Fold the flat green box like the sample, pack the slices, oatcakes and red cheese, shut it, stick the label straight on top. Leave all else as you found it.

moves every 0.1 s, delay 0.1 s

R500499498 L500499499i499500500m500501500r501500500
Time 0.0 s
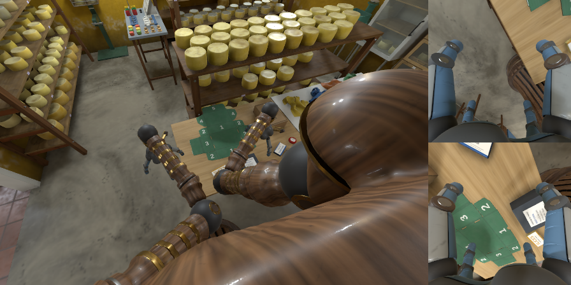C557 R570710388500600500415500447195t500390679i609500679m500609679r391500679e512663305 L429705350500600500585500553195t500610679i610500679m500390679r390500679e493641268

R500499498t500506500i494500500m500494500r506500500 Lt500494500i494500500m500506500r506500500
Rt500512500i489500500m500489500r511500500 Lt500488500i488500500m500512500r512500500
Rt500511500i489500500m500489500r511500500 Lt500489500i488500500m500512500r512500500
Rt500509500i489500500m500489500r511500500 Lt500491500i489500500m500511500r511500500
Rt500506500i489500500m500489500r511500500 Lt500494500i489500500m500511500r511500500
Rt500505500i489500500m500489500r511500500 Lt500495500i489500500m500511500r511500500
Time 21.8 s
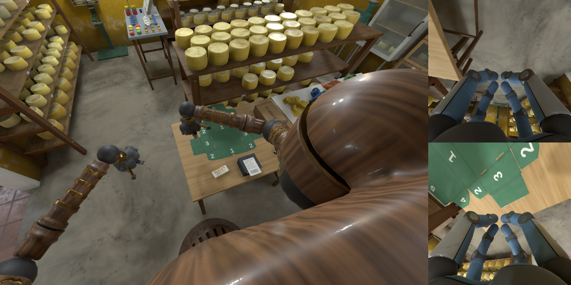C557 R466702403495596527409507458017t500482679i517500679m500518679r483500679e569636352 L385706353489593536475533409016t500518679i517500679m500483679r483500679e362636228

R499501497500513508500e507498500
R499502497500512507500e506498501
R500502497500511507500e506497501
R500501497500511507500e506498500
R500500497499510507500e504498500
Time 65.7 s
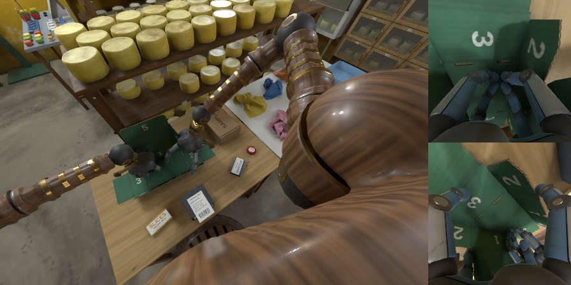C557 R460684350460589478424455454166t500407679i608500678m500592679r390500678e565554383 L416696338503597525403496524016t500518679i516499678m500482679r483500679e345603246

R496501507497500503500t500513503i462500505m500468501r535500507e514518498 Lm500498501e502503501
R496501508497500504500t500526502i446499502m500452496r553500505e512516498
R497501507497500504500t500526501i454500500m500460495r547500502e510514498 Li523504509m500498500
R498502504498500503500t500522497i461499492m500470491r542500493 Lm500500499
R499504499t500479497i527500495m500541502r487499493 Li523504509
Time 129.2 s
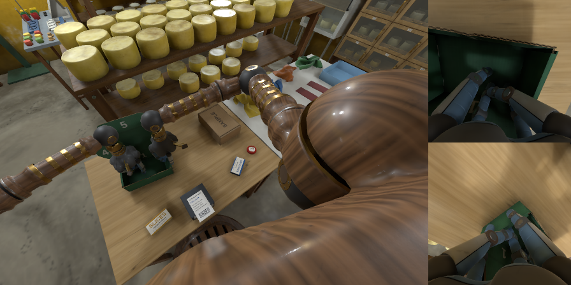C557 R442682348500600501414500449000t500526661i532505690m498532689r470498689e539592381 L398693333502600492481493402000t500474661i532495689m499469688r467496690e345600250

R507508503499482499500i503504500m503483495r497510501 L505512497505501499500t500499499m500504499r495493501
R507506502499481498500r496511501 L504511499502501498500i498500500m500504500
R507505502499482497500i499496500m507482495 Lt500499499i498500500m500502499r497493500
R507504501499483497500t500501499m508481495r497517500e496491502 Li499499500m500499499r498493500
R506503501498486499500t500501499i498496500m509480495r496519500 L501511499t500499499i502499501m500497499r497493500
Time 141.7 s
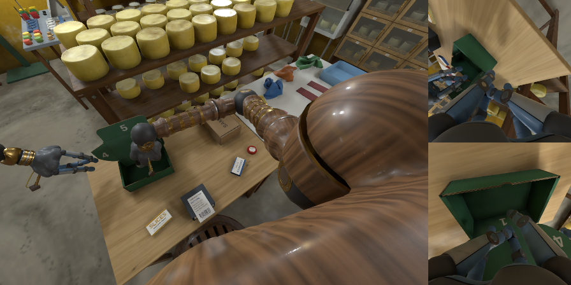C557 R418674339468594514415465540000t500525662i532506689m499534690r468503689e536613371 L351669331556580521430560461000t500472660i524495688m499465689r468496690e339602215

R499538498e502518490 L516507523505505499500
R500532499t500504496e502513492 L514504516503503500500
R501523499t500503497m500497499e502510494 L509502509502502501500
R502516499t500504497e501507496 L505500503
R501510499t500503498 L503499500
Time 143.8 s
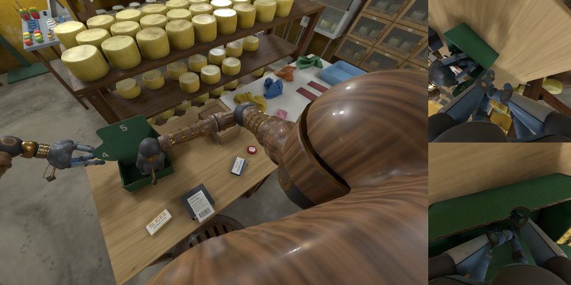C557 R416693339467593515418463544000t500527661i531505689m499535690r472505689e537623366 L358672338565573521433568471000t500472660i524495688m499465689r468496690e342608223

Rt500505496i502501501r490492501 L513498478501496501500
R501506499t500506495i503501501r489492501 L516497477503492504500
Rt500502498i501501500r488492501 L520497479504490503500m502503500e506511455
Rm500498500r488491501 L525497483504490499500m504503500e509513461
Ri502500500m500498500r487492501 L528497489504489496500t500499499m505503500
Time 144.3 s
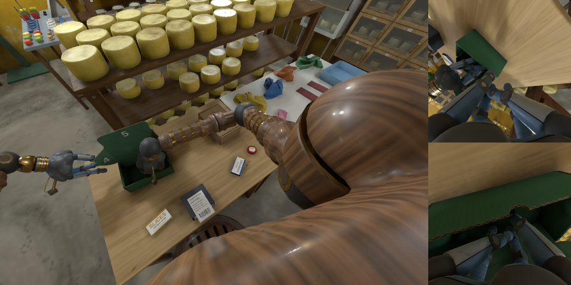C557 R416693339467593515418463544000t500529660i532506690m499537690r473504689e537623366 L365672328559575530434567465000t500472660i524495688m495468689r468496690e343612204

Ri501499500r486493500 L529495495504487494500t500499500m506502500
Rm500496499r485493500 L528491502504484494500t500501501m506501500
Rm500495499 L527488507504482495500m506500500
Rr490493499 L524490510504480496500t500498498m506500500
Rr488493501 L520494512504479496500t500501500m506499500e517517483
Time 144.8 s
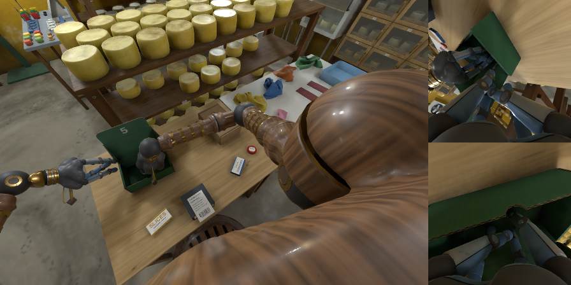C557 R416693339467593516418463544000t500528660i531505689m499536690r468503687e536623366 L378668327553567552452574454000t500474662i524495688m498469689r468496690e352622187

Rt500501499i502500500r491493502 L515495513503482497500m505500499
L512495513502488498500m505501499
Ri503499501r492493504 L507496504502494499500t500499499m504501499
Rt500501499i503499501r493493504 L502497491501500500500t500499499m502499500
Rm500497499 L495496480500506501500
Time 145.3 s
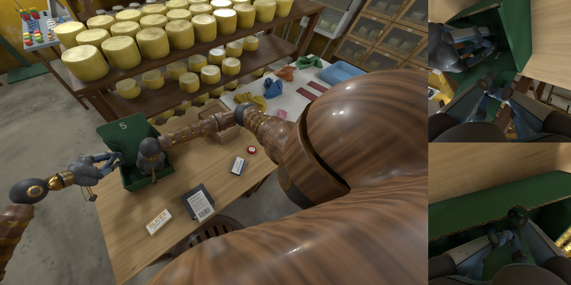C557 R416693339467593515418463544000t500527661i531506689m499536690r466503686e536623366 L385665333539562568469579446000t500475662i524495688m502469688r468497690e358629181

Rr492493503 L490494475500510501500m501500500
Rt500501499i501499500r493493503 L482494477499514501500t500499499m500501500
Rm500499500 L473494481498516502500
Ri500499500 L470492487496515501500m498500500
Ri499500500r494493502 L470491492494512500500t500499499e476474520
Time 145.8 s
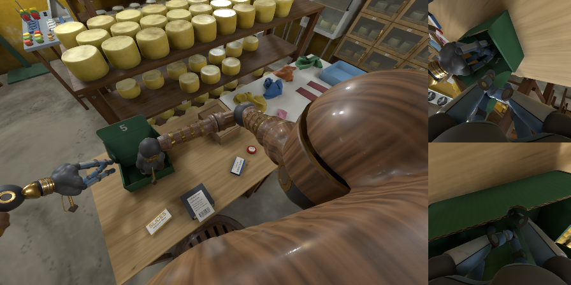C557 R416693339467593516418463544000t500527661i533505690m499536690r468504689e536622366 L375662320551564557456577453000t500474661i524495688m501468688r468496690e353619178

Rr494493502 L477487497491507499500m498501499
Rm500497499 L485483502489502499500
Rr494493502 L496477508485495499500t500498499m499501500
Rm500497500r492493502 L505470514481489498500m499500500e475457529
Rm500498500r491493502 L513464519479485498500m500499501e475451534
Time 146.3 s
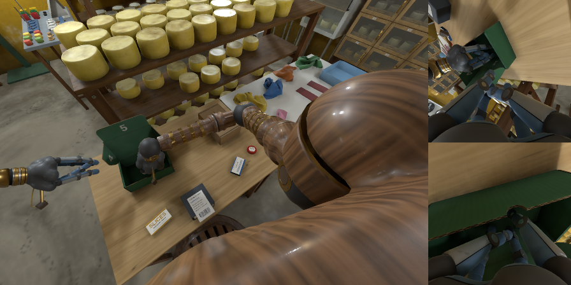C557 R416693339467593517418463544000t500527661i532505690m499535690r469504689e536622366 L366655320556572542455568442000t500474661i524495688m499468688r468496690e343606187

Rr490493502 L518462521478482498500m500501500e478449538
Rm500495499 L522462520478480499500e482447540
L523462520479478500500t500499500m500504499e487447541
L524461519480477500500m500504500e492447544
Rt500501499m500497499e501503498 L523460519480477501500t500499499e496446545
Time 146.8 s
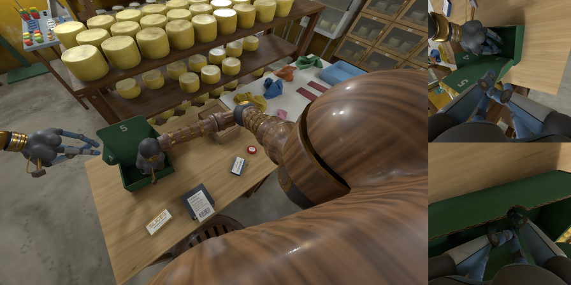C557 R416693339467593516418463544000t500527661i532505690m499536690r469504689e536622366 L375635330545585527484537409000t500473661i524495688m499466689r468496690e332577207

Re503503499 L522464521481477502500t500497497m500504500e501449548
Rr490492502 L519468525483477503500m500502500e506454548
L516475527485479503500t500498498e510462548
Rm500498500 L512483528487481503500t500498499e513469547
L508490522491485502500e512480537
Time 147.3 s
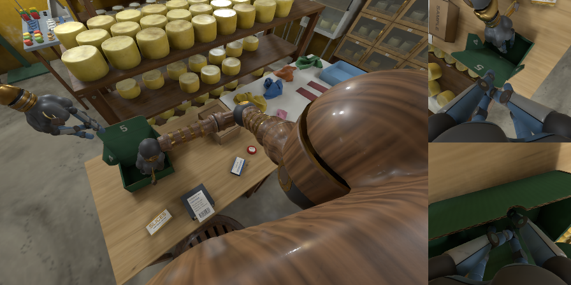C557 R416693339467593516418463543000t500527661i532505690m499535690r469504689e536622366 L385617342532594513525504403000t500473661i524495688m499465690r468496690e333549233

Rr489492502 L505495514495491502500t500497498
L503498506498496501500t500499500
Rm500496499r489491503 L501499502
Rt500500499 Lt500501501m499503499
Rr489491503 L501499500500500500500
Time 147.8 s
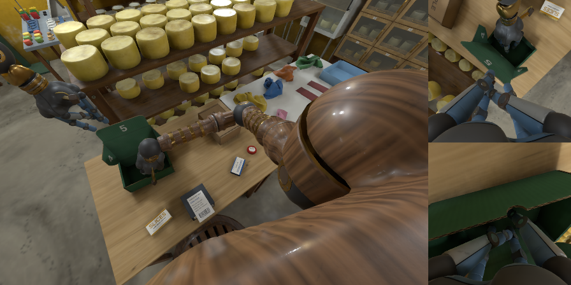C557 R416693338467593516418463543000t500527661i532505690m499536691r469504689e536622366 L388614349528596508540496409000t500473661i524495688m499464690r468496690e337542244

Rt500501499 L501500500
L502508500499498500500m500501499
Rr488491502 L503519499497496500500t500499499
Rr486491502 L503526499495495500500m500502499e502510511
Rt500501500 L503527499495495500500t500498498e502510510
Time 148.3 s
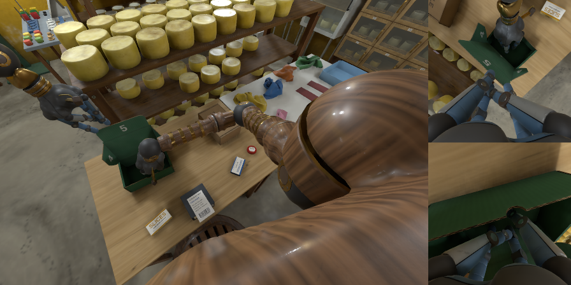C557 R416693338467593516418463543000t500526661i532505690m499535690r469504690e536622366 L388618348528596506543493410000t500473661i524495688m499465689r468496690e337544245

L503521500503497503500t500497497m500502500e499505499
Rr487490502 L502512500513499507500m500502500
Rt500502498m500498499r486490502 L501508497520499511500t500498498
Rt500501499r485490502 L501509496525499514500m500502500e492490465
Rt500501498 L502511496525500514500i509500501e495487470
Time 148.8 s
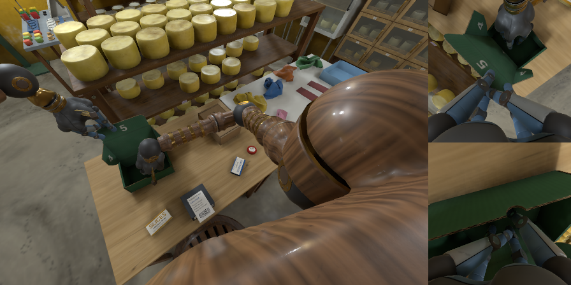C557 R416693338467593516418463543000t500527661i532505690m499535690r469504690e536622366 L389629349518596520548509413000t500471659i524495688m499464690r468498690e336546239

Rt500501498m500499500r485490502 L503512496521501511500i510499501m500502500e495500476
Rm500501500r487490502 L503513496519501510500t500500501i511499501m500502500r498494500e494517480
Rt500502498r485490502 L503515495518500510500t500502502i511499501m500502499e492537479
Rm500498500r486490502 L505516492517500509500t500505505i511499501m500502499r497492500e492555476
Rt500502498m500493499r484490502e501503498 L505517491517500509500t500504503i508499501r497492501e495560475
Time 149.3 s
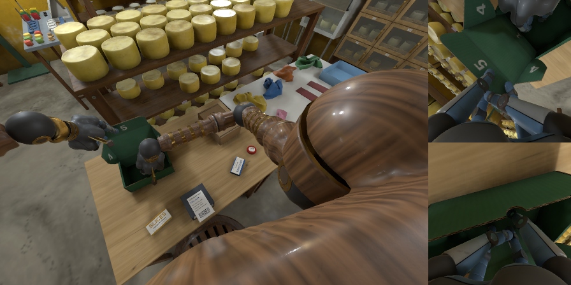C557 R416693339467593516418463543000t500528660i532505690m499536690r469504690e535622366 L389633348498582557540553425000t500465654i526495689m499458691r470501689e332549226

Rt500502499 L505520491515500507500t500508507i499500499m500505499r497494501e499556478
Rt500498502m500498500r483489501 L505526492510500505500t500510509e502552483
Rm500497500 L501531498506499504500t500509508i499501499r501502500e504547490
Rt500501499m500497499r485489501 L498536506504499502500t500508508i510500502r502504500e506540498
Rt500504496r485489501 L496534510502500501500t500508508m500504499
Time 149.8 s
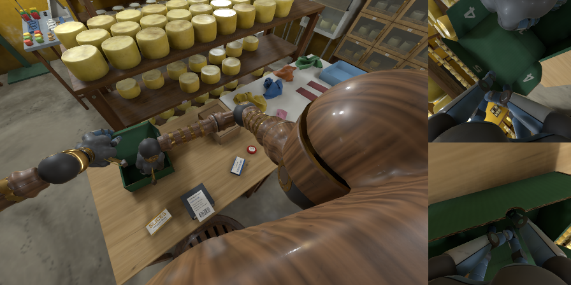C557 R416693339467593516418463543000t500527661i532505690m499536691r468504690e536622367 L391643345489566574532573440000t500467655i520495687m499460690r466493690e332576216

Rr482489501 L496528508t500506506m500507499
Rt500500499m500498500r482489501 L500513501t500499499m500510499r500501500
Rt500500499m500499500r481489500 L505496493t500496497i509499502r499500500
Rt500502498r479489501 L509484486i510499501m501514498r499500500e497487496
Rt500502499m500496499r478490500 L511478482i511499501m501514498r500500499e496483494
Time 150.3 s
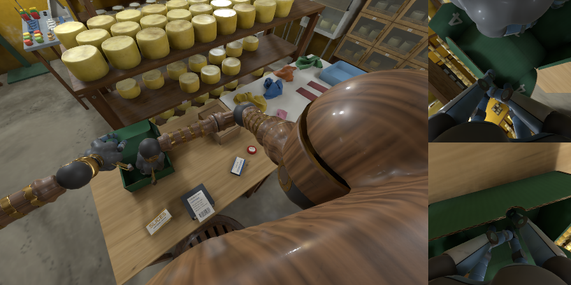C557 R416693339467593516418463543000t500527660i532505690m499536690r468503690e536622366 L390652346489564576531575442000t500473661i524496688m498456691r468496690e334586214

Rt500501499m500497499r481490500 L509475483496501497500t500498499i511498501m501515498e494470494
L506475486493504494500i511498501m501516497e494454496
Rt500500499i501500500m500498500 L504474488490506492500i511498500m501516497e494439496
Rt500501499r487490503e501504498 L504473488489507491500t500498498i500500499m501512497e497432496
Rr488490504 L505477490492505493500t500499499i502500500m500503499e500442497
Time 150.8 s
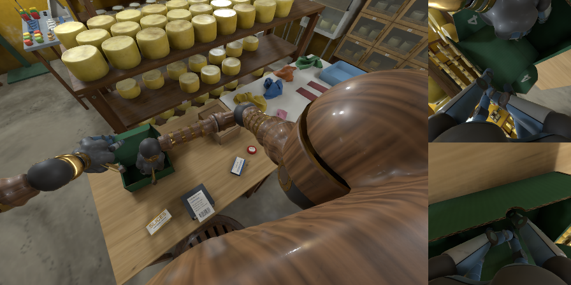C557 R416693338467593515418463543000t500527660i531505689m499536690r461503686e536623366 L394639337498571571534567434000t500472661i530494690m499463691r468496689e331566210

Rt500502499i501500500m500496499r489490504 L504484493495503495500t500499498m500501499e502462498
Rr489491504 L502492496
Rr489491504 L501497499499501499500m500503498
Rt500501499r489491503 L501499500t500499499m500502499
Rm500497499r490491503 Lm500501499
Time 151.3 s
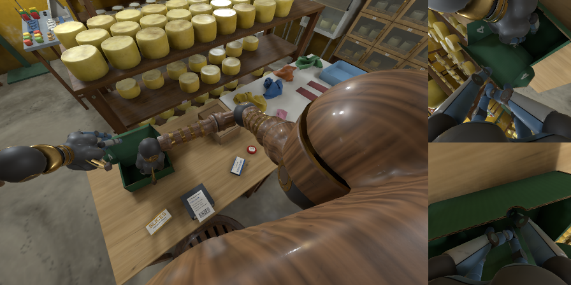C557 R416693339467593516418463543000t500528660i532505689m499536690r463503689e536623366 L396632334507576564535559427000t500472660i533494690m499463690r468496689e331549209

L501499500t500499499m500501500
R501500500m500498500r490492503 L498494495498502501500t500503503
R501489500r490492502 L494488488496504502500
R503474498497499500500m500499500r491493502e500487507 L488487480493506504500
R506460495498499499500m500496499r506503499e497481511 L484491473490508505500t500499500e514443491
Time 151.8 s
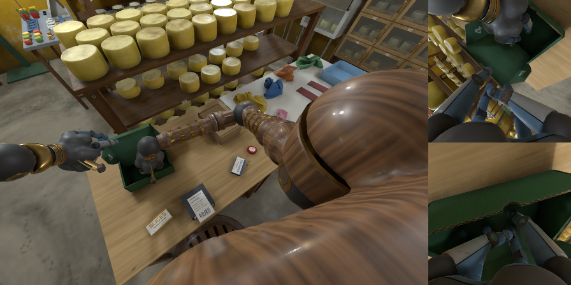C557 R417690338468593515417464544000t500527660i532505689m499537691r456495692e536622366 L394629330508579561531556423000t500474662i533494690m499464690r468496689e333541206

R511458493499499497500r512507498e496481511 L481498469488510506500t500496497m500503500e511462489
R516464493499498496500r513508498e499483510 L479507469486512507500e504489489
R525471496498498495500e509484510 L475515466484514509500m500500501e498511489
R536477500498497494500m500498499e520485510 L473522461481516510500m500503500e497510495
R547480502498496493500e529485509 L471523459480517509500m500505499e497511498
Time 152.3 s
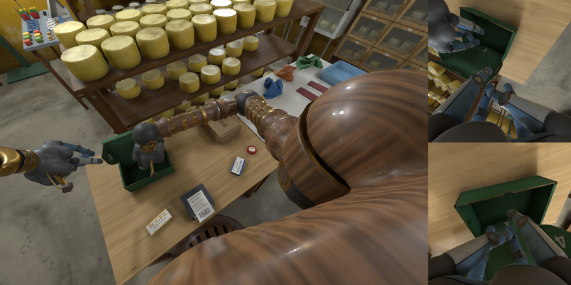C557 R426670336473596511414471542000t500528660i532505689m499536690r467503690e537612372 L381633311507593537504537407000t500473661i532494690m499462691r468496689e337527198

R555482504498496492500m500499500e535484508 L472520459480517508500m500504499e497508502
R558485504497496491500m500499500e537483506 L476516463482515506500
R559486504497495490500e537482505 L480512469484512505500t500498498m500504499
R558487504497495490500m500498500e537482503 L486509478488509504500
R556487505497495490500e536480502 L491505487492506502500t500498498
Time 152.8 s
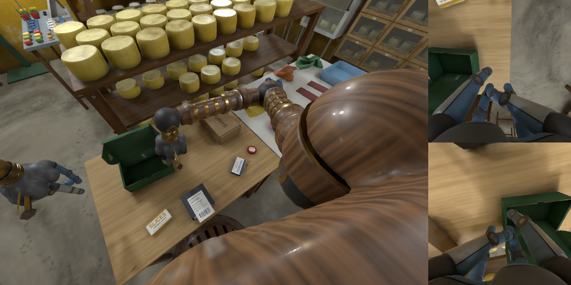C557 R456662337486599506408485535000t500528660i532505689m499536690r468503690e558604375 L366643291502600505475506403000t500473661i532494690m499464690r468496689e336528197

R549488504497496490500 L496502493m500503499
R540490503497497492500m500496499
R529493502498498494500t500501499m500495499
R519496501499498496500 Lm500501500
R510498500
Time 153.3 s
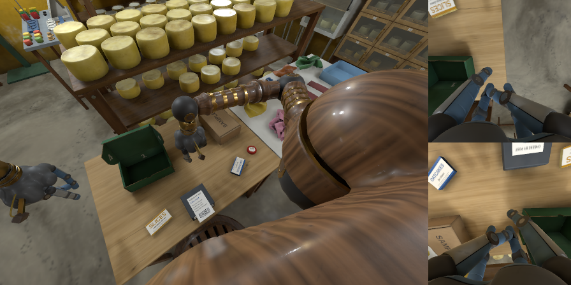C557 R477656338498600501405498530000t500528660i532505689m499536690r468503690e575596375 L364643288501600500471501404000t500472661i532494690m499465690r468496689e336527198

hold
R501500500t500501499
Rm500497499 Lm500503499
hold
hold
Rm500498500
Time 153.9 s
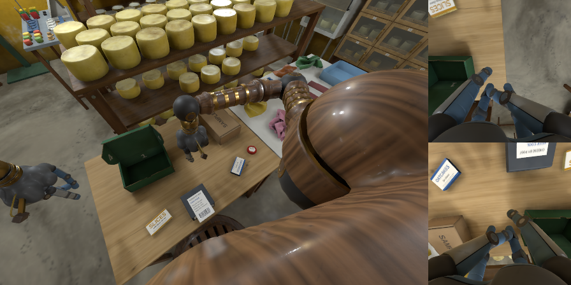C557 R479656339500600500404500529000t500528660i532505689m499535690r468503690e576595375 L364644288501600500472501404000t500472661i532494690m499464690r468496689e336527198

R502499499m500499500
Lt500498498
Rm500496499
Rm500497499 Lt500498498
hold
Lt500501501i501500500m500501500r498500501
Rm500499500 Lt500523517i516501502m500486502r484501503
Lt500561529i543503500m501460500r457502501
Lt500596526i563505494m501440494r436503493
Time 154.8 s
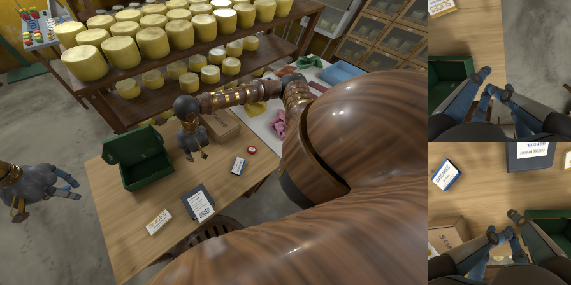C557 R479656339500600500404500529000t500528660i532505689m499536690r468503690e576595375 L364644288501600500472501404007t500485670i540495691m499458691r459497691e336527198

Lt500607504i557504489m501445489r441503488
Lt500573493i542503488m500459488r459502488
Rt500502499m500497500 L501499499m500478492
Lt500517493
Rt500501499m500496499 Lt500509496
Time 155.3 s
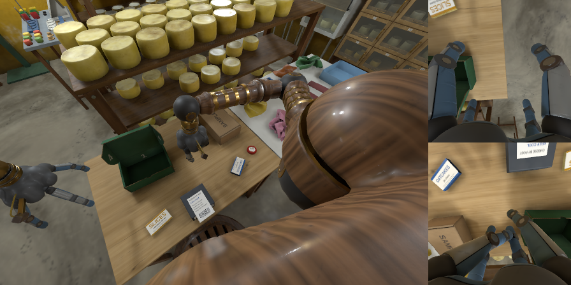C557 R479656339500600500404500529000t500528660i532505689m499537691r468503690e576595375 L364644288501600500472501404190t500602682i608500680m500392680r392500680e336527198

Rt500499501i501500500m500496499r499500500
Rt500475517i516499502m500511501r484499502
Rt500438529i543497500m501540499r457498500
Rt500403526i564495494m500562493r435497493
Rt500394504i560496489m500559488r440497488
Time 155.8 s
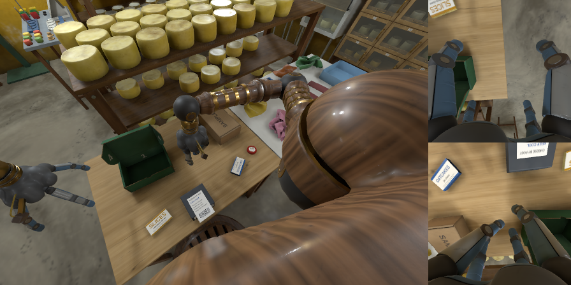C557 R479656339500600500404500529052t500487684i557503691m500558692r443502692e576595375 L364644288501600500472501404195t500610679i610500679m500390679r391500679e336527198

Ri541497488m500541488r458498488
Ri520499492
Rt500484493
hold
R499500497500498500500t500501498i497500500m500497500r503500500 Lt500496500i496500500m500504500r503500500
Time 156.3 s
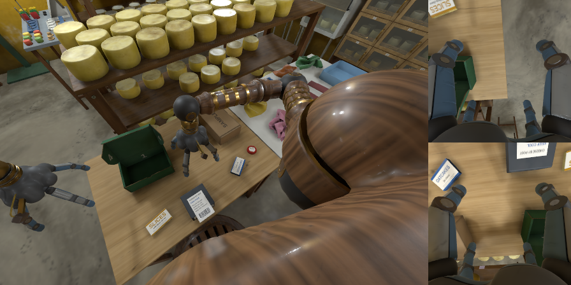C557 R479656339500600500404500529195t500394680i609500679m500610679r391500679e576595375 L364644288501600500472501404195t500610679i610500679m500390679r391500679e336527198

R495503490499492499500t500510500i491500500m500490500r509500500 Lt500490500i491500500m500509500r509500500
R489505481499484499500t500513500i488500500m500489500r511500500 Lt500488500i489500500m500511500r511500500
R483508472499476499500t500509499i489500499m500489499r510500499 Lt500490499i489500499m500510499r510500499
R480510465499472500500t500505499i489500499m500490499r510500499 Lt500493499i489500499m500510499r510500499
R479510463500470501500t500503500i489500500m500489500r510500500e455499506 Lt500495500i489500500m500510500r510500500
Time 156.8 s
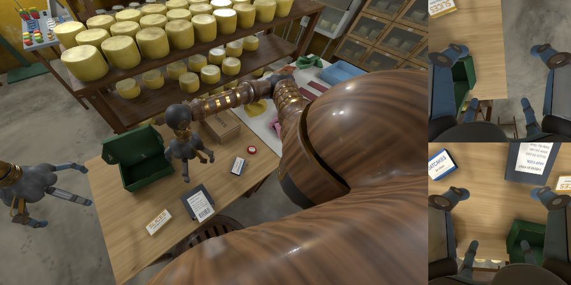C557 R473659329502600499400502500171t500405679i595500679m500596679r404500679e566596377 L364644288501600500472500404172t500596679i596500679m500404679r404500679e336527198

R480510462500469501500t500504500i488500500m500488500r511500500 Lt500495500i488500500m500512500r511500500
R479510462499469501500t500506500i487500500m500487500r512500500 Lt500494500i487500500m500512500r512500500
R479510463499469501500t500508500i488500500m500488500r511500500 Lt500492500i488500500m500511500r511500500
R479510463500469501500t500508500i488500500m500488500r512500500 Lt500492500i488500500m500512500r511500500
R480510462500469501500t500509500i488500500m500488500r512500500 Lt500492500i488500500m500512500r512500500
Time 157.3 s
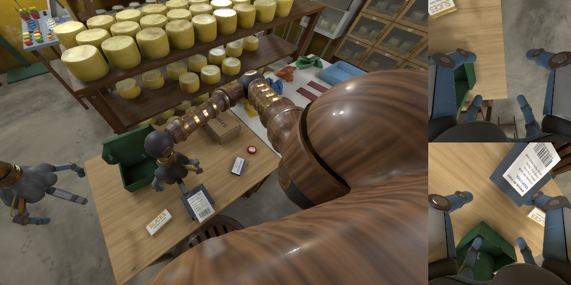C557 R460665308501600500418501443144t500414679i577500679m500578679r420500679e539596379 L364644288501600500472501404146t500586679i578500679m500421679r421500679e336527198

R480510462500469501500t500509500i489500500m500488500r512500500e450497492 Lt500491500i488500500m500512500r512500500
R479510463500469501500t500509500i495500500m500495500r505500500e450497489 Lt500491500i495500500m500505500r510500500
R479510463499469501500t500509500i496500500m500495500r505500500e452498486 Lt500491500i496500500m500505500r505500500
R480510464499470501500t500510500r504500500e455498484 Lt500490500i498500500m500504500r503500500
R482508467499473501500t500501500i496500500m500496500e460498483 Lt500499500i496500499r504500499
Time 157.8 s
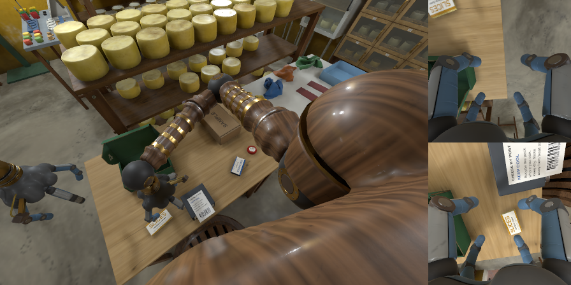C557 R448671288501600500465501406118t500428679i566500679m500566679r433500679e510595373 L364644288501600500472501404120t500572679i566500679m500433679r434500679e337527199

R486506473499478501500t500509499i483500497m500483497r517500497e469498485 Lt500491499i483500497m500517497r517500497
R491504482500485501500t500503500i499500500m501500500r501500500 Lt500497500i499500500m500501500r501500500
R496502490500492501500t500508499i494500499m500494499r508500499 Lt500495500r496500501
R499501496t500500501i509500501m500508501r493500501
Ri506500501
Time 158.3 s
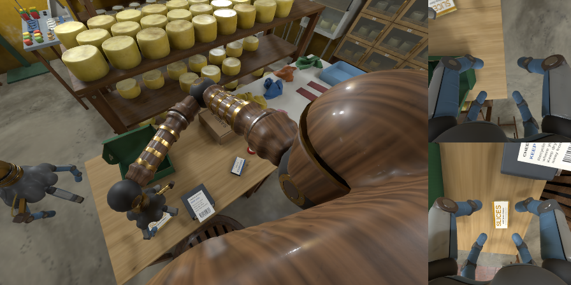C557 R442675277500600500496500400101t500437678i558500678m500558678r442500678e493594366 L365644289501600500472501404108t500564678i562500679m500437679r437500679e337527199

Rm500506501 Li502500500
hold
R500502498
R498511494500499500500
R495521490
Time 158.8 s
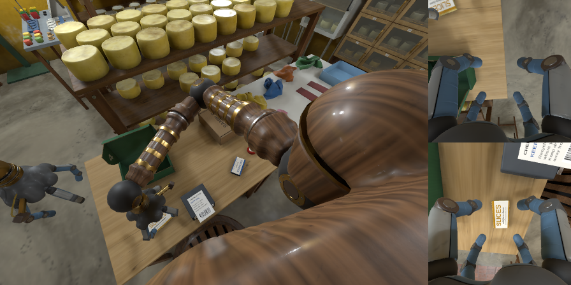C557 R441676277500600500496500400109t500435679i564500679m500564679r436500679e493594366 L365644288501600500472501404108t500564678i564500679m500436679r436500679e337527199

R493528488500499501500
R494531489500499501500
R497530493
R500525498
R502517499e501506498
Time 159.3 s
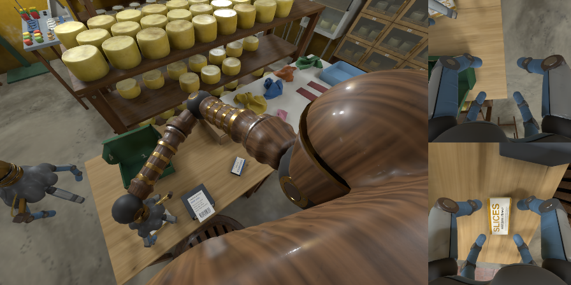C557 R438692272500600500498500400109t500435679i564500679m500564679r436500679e490603360 L365644289501600500472501404108t500564678i564500679m500436679r436500679e337527199

R501510500
R501504500
hold
hold
Rt500505499i496500500m500496500r504500500
Ri495500500m500495500r505500500
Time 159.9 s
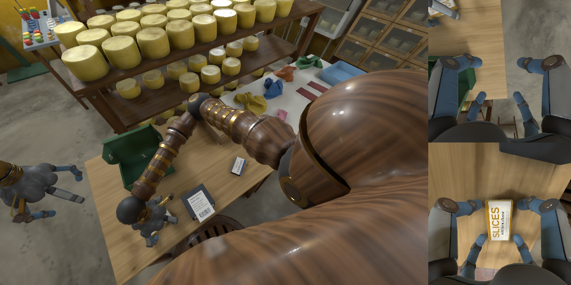C557 R438696272500600500498500400109t500435679i564500679m500564679r436500679e490605359 L365644288501600500472501404108t500564678i564500679m500436679r436500679e337527199

Rt500506500i495500500m500495500
Rt500505500i495500500m500495500r505500500
Rt500505500i495500500m500495500r505500500
Rt500505500i495500500m500495500r505500500
Rt500505500i495500500m500495500r505500500
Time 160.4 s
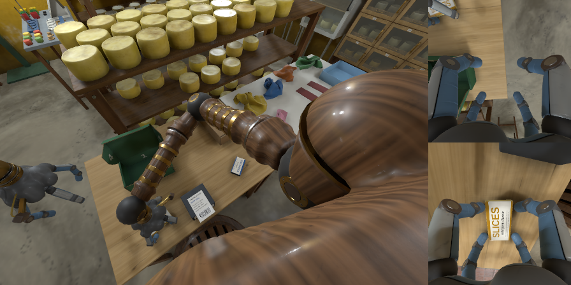C557 R438696272500600500498500400093t500444679i557500679m500557679r444500679e490605359 L365644289501600500472501404108t500564678i564500679m500436679r436500679e337527199

Rt500505500i495500500m500495500r505500500
Rt500505500i495500500m500495500r505500500
Rt500501500i498500500m500498500r501500500
Rt500504499i493499498m500494498r506501499
Rt500507498i489499497m499489497r510501497
Rt500508497i487499496m499488496r512501496
Ri488498497r511501497
hold
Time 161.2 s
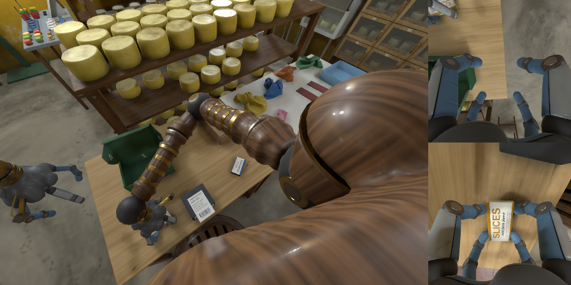C557 R438696272500600500498500400081t500450678i551502678m501550678r450499678e490605359 L365644288501600500472501404108t500564678i564500679m500436679r436500679e337527199

Ri489496497m498491498r509503498
Rm497491498
R501497499
R501487499
R501477500
R500471503500502500500i489495497r509504498
R497470507501506500500
